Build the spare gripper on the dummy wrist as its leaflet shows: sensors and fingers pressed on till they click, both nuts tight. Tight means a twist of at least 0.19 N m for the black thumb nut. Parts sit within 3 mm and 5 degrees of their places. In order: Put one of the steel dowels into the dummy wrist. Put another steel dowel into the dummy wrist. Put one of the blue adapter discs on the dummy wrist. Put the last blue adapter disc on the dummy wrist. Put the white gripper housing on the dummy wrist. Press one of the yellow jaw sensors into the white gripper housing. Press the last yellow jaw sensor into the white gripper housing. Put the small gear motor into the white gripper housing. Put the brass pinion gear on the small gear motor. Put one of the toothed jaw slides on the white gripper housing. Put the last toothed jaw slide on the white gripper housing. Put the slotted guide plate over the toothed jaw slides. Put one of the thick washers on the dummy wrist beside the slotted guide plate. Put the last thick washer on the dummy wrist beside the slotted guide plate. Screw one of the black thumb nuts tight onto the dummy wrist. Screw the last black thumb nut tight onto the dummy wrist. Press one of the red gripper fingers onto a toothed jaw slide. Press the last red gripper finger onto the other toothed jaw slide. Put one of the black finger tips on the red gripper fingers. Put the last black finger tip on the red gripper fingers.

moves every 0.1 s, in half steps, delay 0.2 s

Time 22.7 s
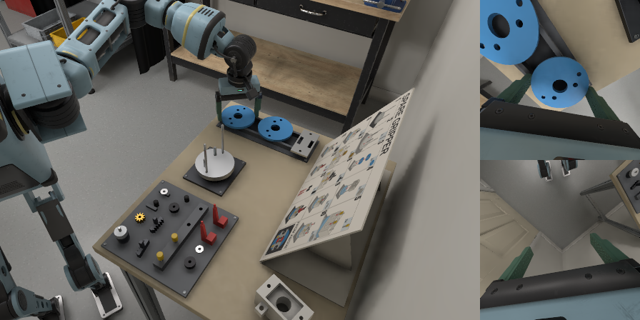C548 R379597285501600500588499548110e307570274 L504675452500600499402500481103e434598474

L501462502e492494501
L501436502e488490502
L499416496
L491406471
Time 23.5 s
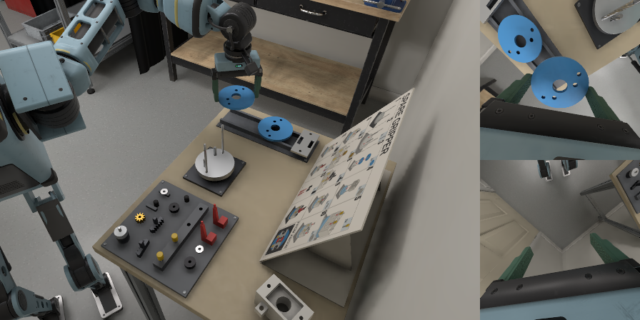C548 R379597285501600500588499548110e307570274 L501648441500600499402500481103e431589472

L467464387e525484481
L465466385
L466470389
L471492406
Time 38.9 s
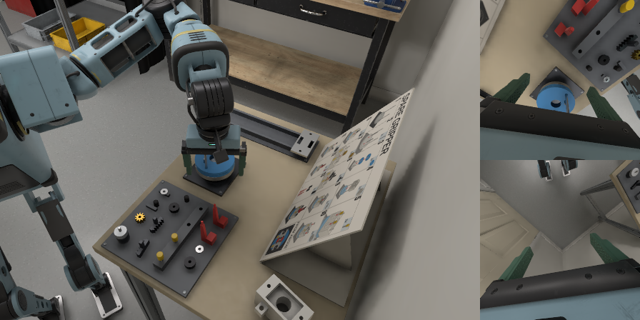C548 R379597285501600500588499548110e307570274 L491657376499600500400499507110e467599449

L523480417498524501500
L525482422500522500500e551620386
L524484427500522500500e535574394
L526482432501522497500e523524410
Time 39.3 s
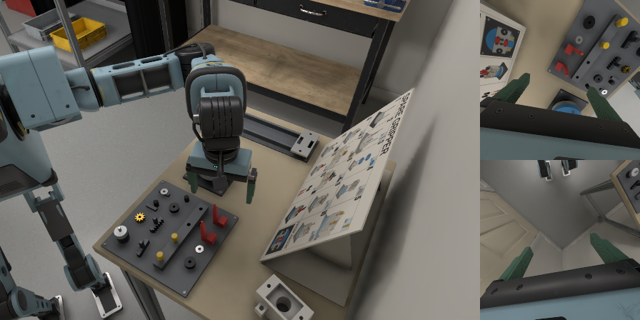C548 R379597285501600500588499548110e307570274 L496652357499600499404499526110e481625428

L526482439501520497500e516494427
L526482439499520498500e512482435
L540480422499524498500e510476421
L553478405500530500500e506472397
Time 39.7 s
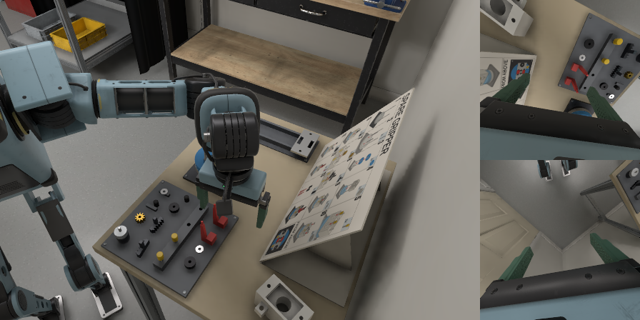C548 R379597285501600500588499548110e307570274 L501648343500600500409500541110e485626411

L559484399500534500500e500462391
L563494402497534499500e492450399
L564510414497530499500e484456406
L562532425497526499500e478476408
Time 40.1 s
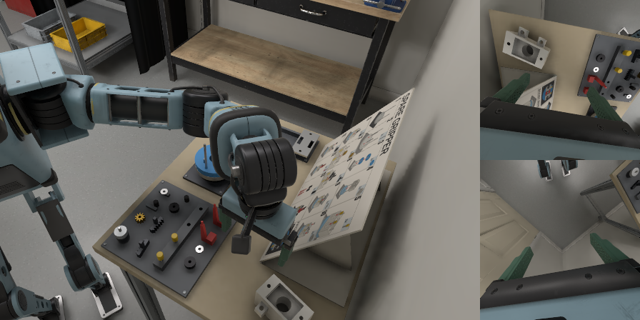C548 R379598284501600500588499548110e307570274 L514645323499600500421499561110e485618388

L552554439499520498500
L536568461499514498500
L519568481
L509552495
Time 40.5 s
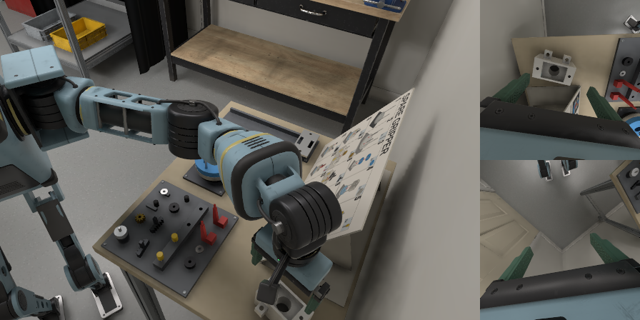C548 R379597284501600500588499548110e307570274 L525654310500600500431500573110e481616371

L503530497497500499500
hold
L500504500
hold
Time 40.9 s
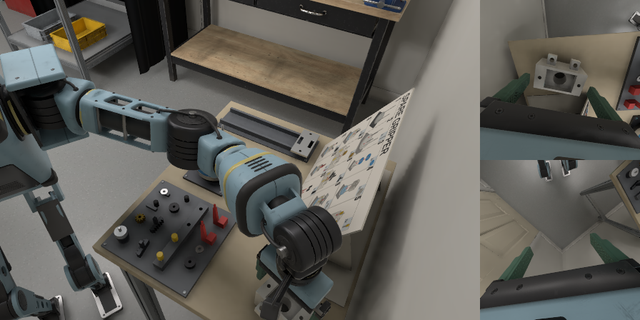C548 R379597285501600500588499548110e307570274 L526662309500600499432501573110e481619371

hold
hold
L500510500
L500522500502502499500
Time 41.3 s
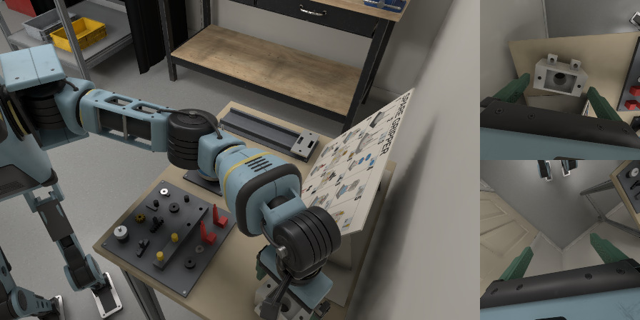C548 R379597285501600500588499548110e307570274 L526662309500600499432501573110e481619371

L500532500
L499534498
L500526500
L500518500
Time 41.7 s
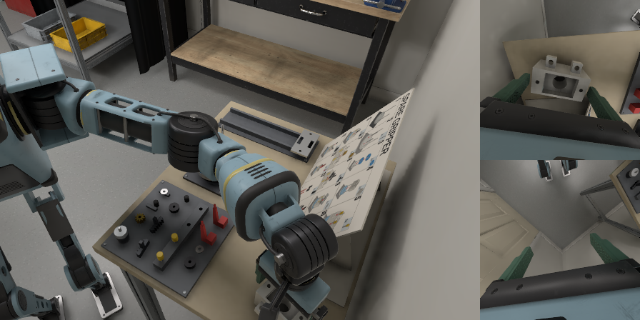C548 R379597285501600500588499548110e307570274 L526668309501600500432501574110e481622371

hold
hold
L500500500
hold
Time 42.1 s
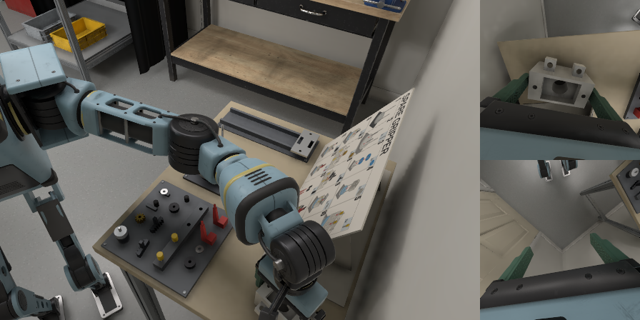C548 R379597285501600500588499548110e307570274 L526670309501600500432501574110e481623371

hold
L500500500500498500479
hold
hold
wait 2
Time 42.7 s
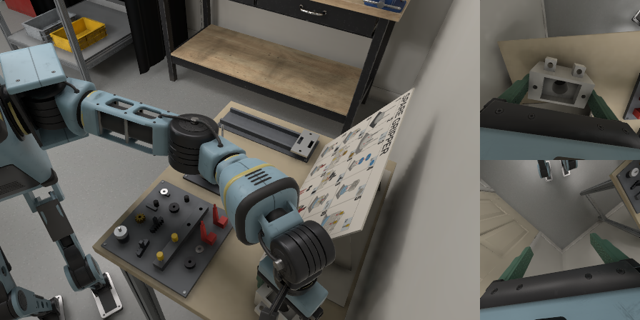C548 R379597285501600500588499548110e307570274 L526670309501600500432501573100e481623371

hold
L499484503500502500500
L496464506499504498500
L484436516497508499500
L470418531500512500500
L455412550500520500500
L443418569501528502500
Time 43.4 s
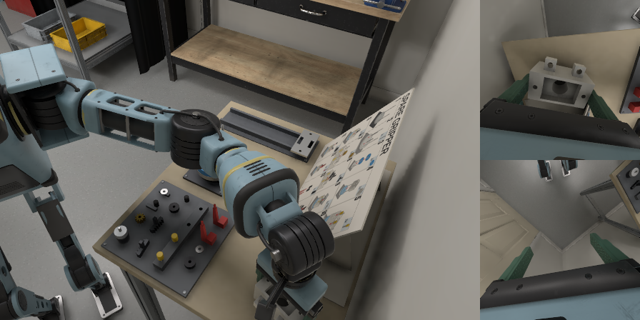C548 R379597284501600500588499548110e307570274 L524661312501600499435501576100e483619377

L438434588501534502500
L440450600501536502500
L446468610501538502500
L454482616501540502500
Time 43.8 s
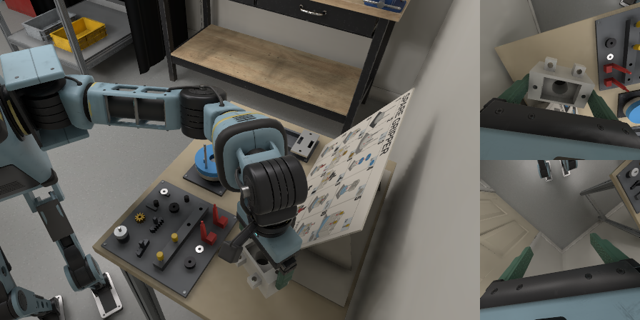C548 R379597285501600500588499548110e307570274 L511646327501600499453501588100e486617398

L459488621501544502500
L464488621501546502500
L470480621503552501500
L477474615502556499500
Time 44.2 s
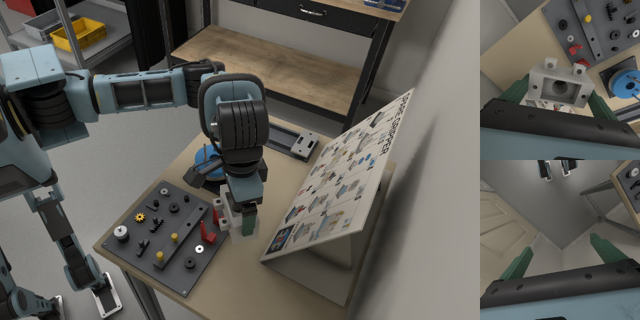C548 R379597285501600500588499548110e307570274 L502642352500600499482501598100e483618424

L485474583500542500500
L492480547501524502500
L495484525501516502500
L496484520501516502500
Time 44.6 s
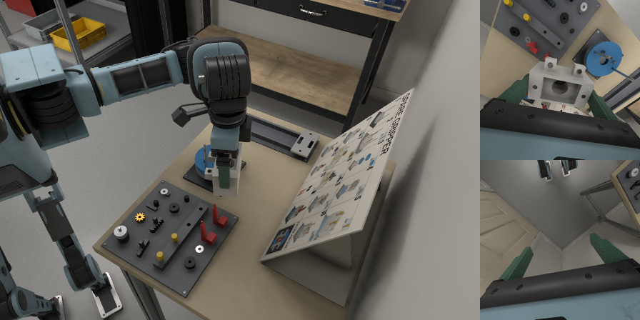C548 R379597285501600500588499548110e307570274 L497638372500600499515501599100e476617439

L495482523500516500500
L494482525500514500500
L494480525500514500500
L495482525500514500500
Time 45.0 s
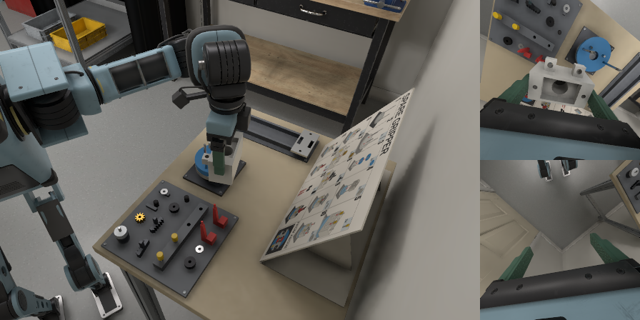C548 R379597285501600500588499548110e307570274 L496635377500600499526501597100e474614443

L491480537500518500500e474478536
L479474572500526500500e437444571
L470478594500528500500e405420590
L468496588500520500500e398428582
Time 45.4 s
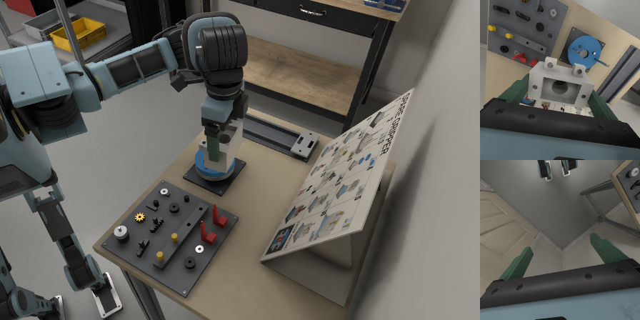C548 R379597284501600500588499548110e307570274 L495631384499600499538501592100e467607452

L476516562500510500500e417448555
L490524533e449470529
L497520511e478484509
L499510503
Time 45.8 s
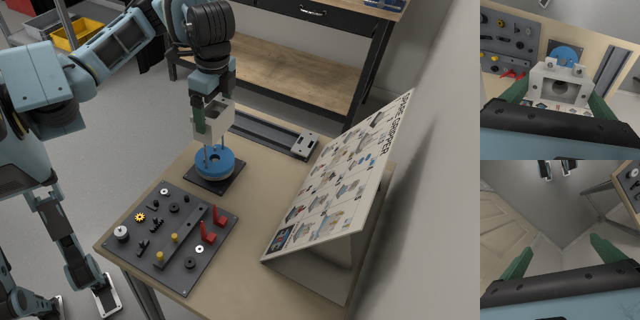C548 R379597285501600500588499548110e307570274 L489632401499600499549501587100e449595465

hold
hold
hold
L500500500502500499500
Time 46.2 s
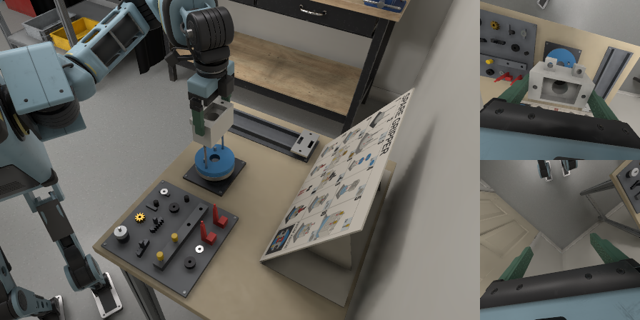C548 R379597285501600500588499548110e307570274 L489634401499600499549501587100e448595465

L500502500
L500508500
L500514500
L500522500
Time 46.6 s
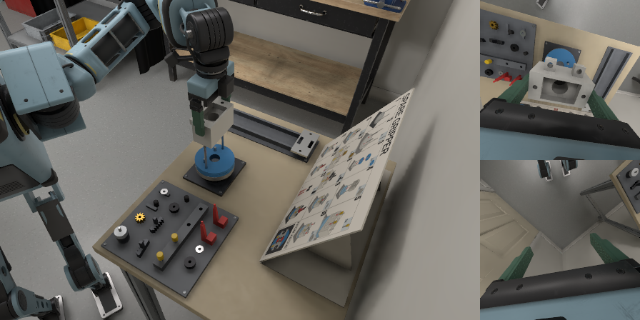C548 R379597285501600500588499548110e307570274 L489635401499600500549500587100e448595465

L500526500
L500522500
L498514501
L498506501
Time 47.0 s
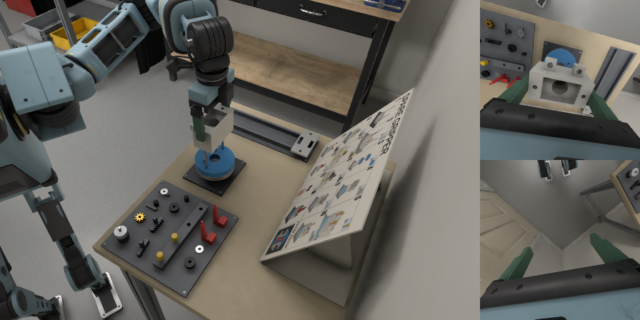C548 R379597285501600500588499548110e307570274 L489640401499600500549501587100e448595466

hold
hold
L498502501
L498498501
L498494501
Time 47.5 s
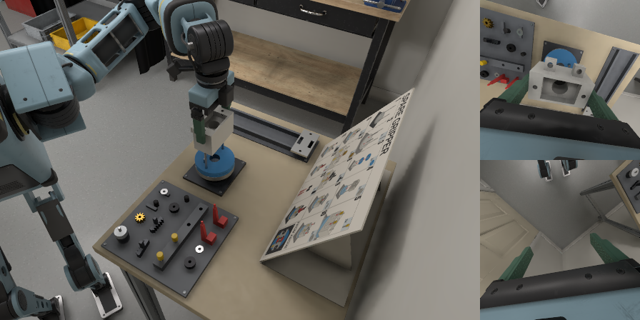C548 R379597285501600500588499548110e307570274 L489641402499600499549501587100e447595466

L499490498
L499490498
hold
hold
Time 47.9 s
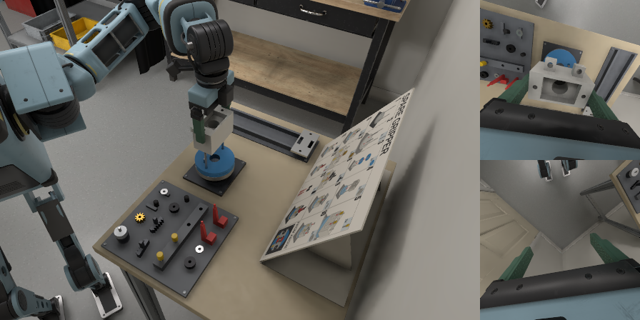C548 R379597285501600500588499548110e307570274 L489640401499600500549501587100e448595465

hold
L501500502
L501502502
L500508500
L500510500
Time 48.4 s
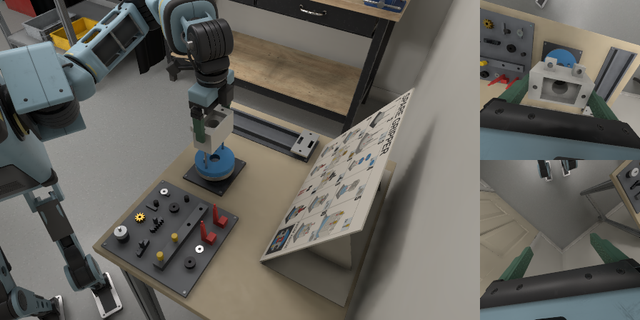C548 R379597285501600500588499548110e307570274 L489640402499600500549501587100e448595466

L500506500
hold
hold
L498510501
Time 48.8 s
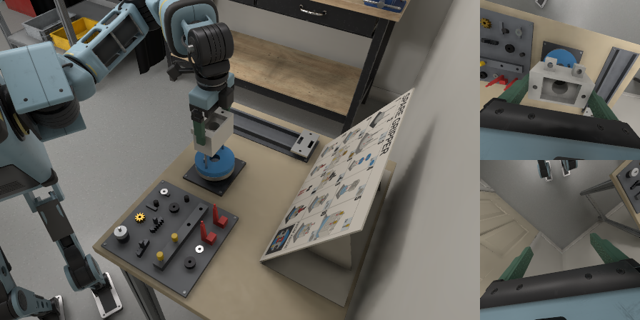C548 R379597285501600500588499548110e307570274 L489642402499600500549501587100e448595466

L498522501
L500534500
L500542500
L497542499
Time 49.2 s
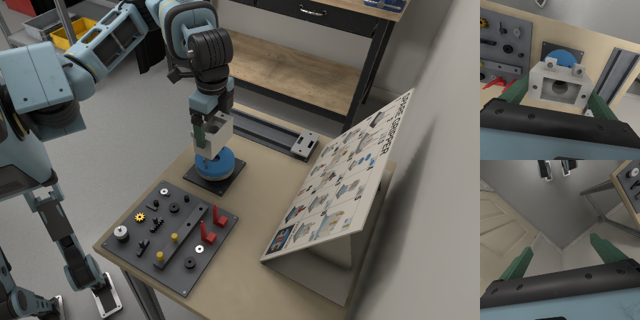C548 R379597285501600500588499548110e307570274 L489647402499600500549501587100e447596466

L500536500
L500524500
L500514500
hold
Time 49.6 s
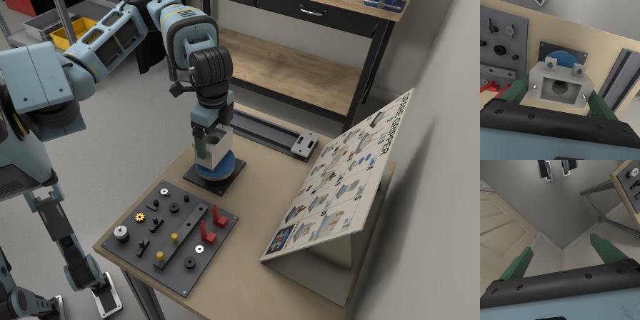C548 R379597285501600500588499548110e307570274 L489655402499600500549501587100e447596466

L498500501
hold
hold
hold
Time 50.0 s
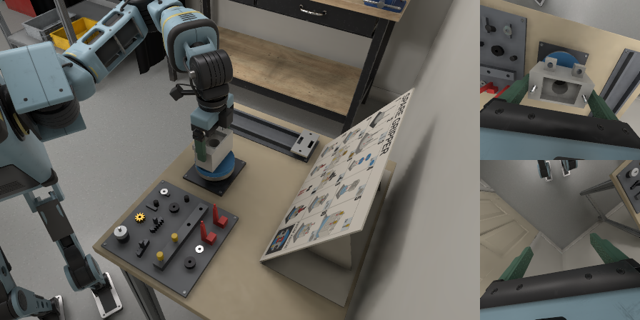C548 R379597285501600500588499548110e307570274 L488656402499600500549501587100e447596466

L500502500
L502508499
L500508500
L500506500
hold
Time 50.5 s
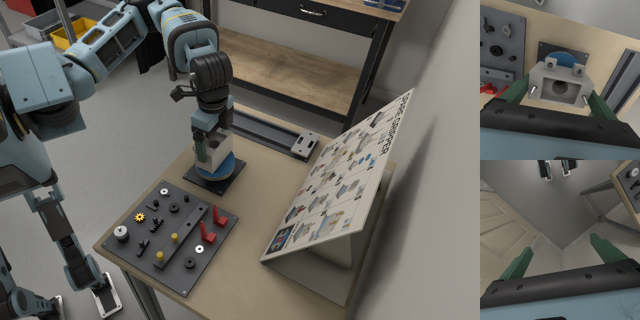C548 R379597285501600500588499548110e307570274 L488657402499600499549501587100e448597466

hold
hold
L500502500500502500510
hold
hold
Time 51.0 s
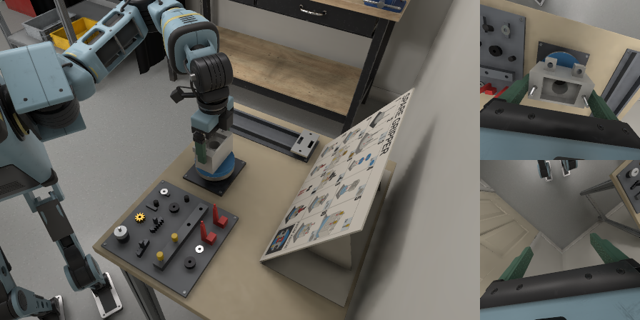C548 R379597285501600500588499548110e307570274 L488657402499600499550501587100e447597466

hold
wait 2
Le499492498
Le494470494
Le489450487
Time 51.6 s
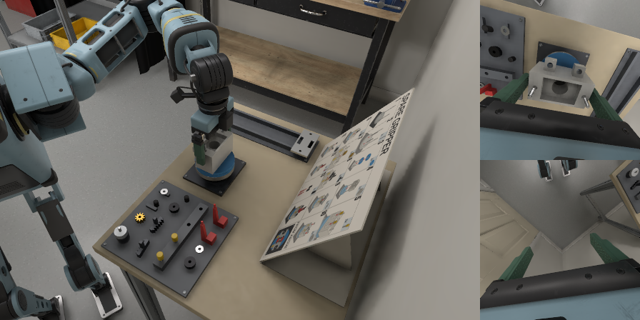C548 R379597285501600500588499548110e307570274 L488658402499600499550501587110e447596466

L499500498e489442480
L499500498e489442478
Le489444474
Le489444472
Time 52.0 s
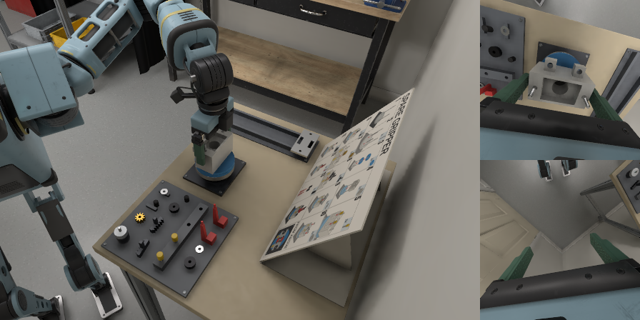C548 R379597285501600500588499548110e307570274 L488658402499600500550501587110e445585462

L500500500e488444468
L499500498e489446466
Le489448461
Le491450459
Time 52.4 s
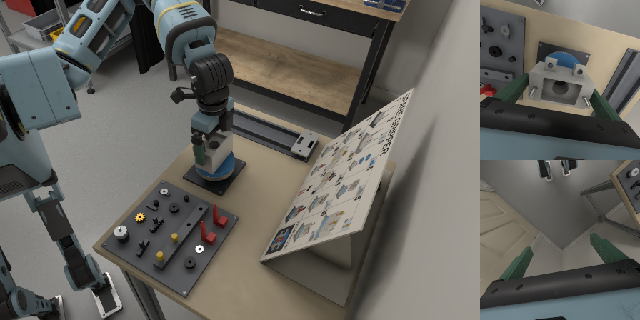C548 R379597285501600500588499548110e307570274 L488658402500600500549501587110e443573456

L498502501e490452457
L498502501500502500500e493466466
L500500500e497486484
Le501498497
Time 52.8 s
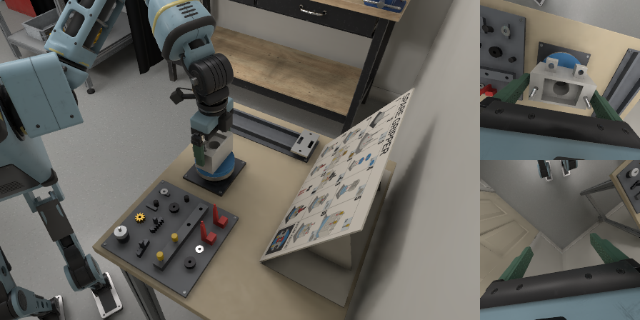C548 R379597285501600500588499548110e307570274 L488658402500600500550500587110e441563447

hold
hold
hold
Le499492490
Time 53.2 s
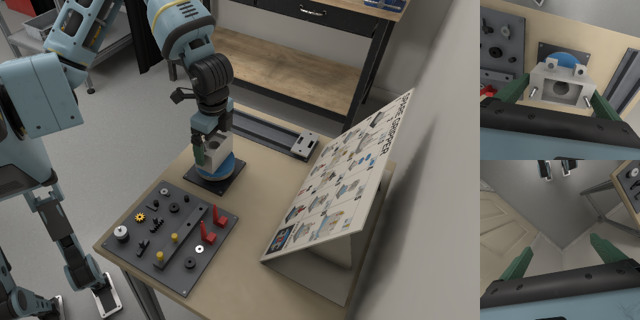C548 R379597285501600500588499548110e307570274 L489658402500600500550500587110e441563447

Le496478474
L497500499e494470462
L497500499499500503500e495470459
Le496478470
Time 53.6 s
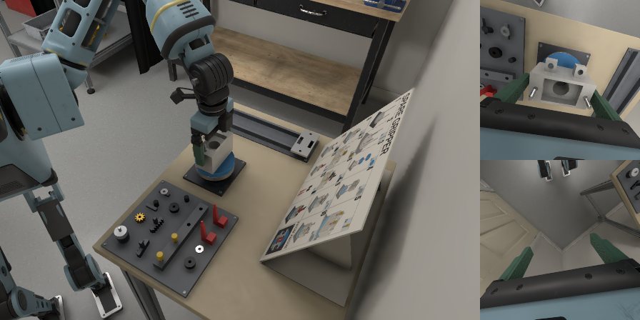C548 R379597285501600500588499548110e307570274 L488658402500600500550500587110e440559442

L502500499500500500500
hold
hold
L500484500499500498500e491506518
